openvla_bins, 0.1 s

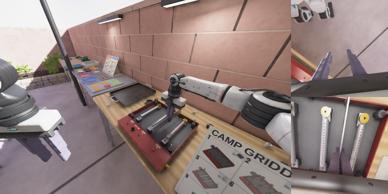R 145 138 603, -4 87 50, 66 39 -64, 3. L -278 183 303, 0 85 53, -100 2 -3, 47. Base. Camera 1379, 0 -85 -52

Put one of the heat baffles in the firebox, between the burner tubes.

128 130 129 128 128 128 0 128 128 128 128 128 128 93 128 128 128
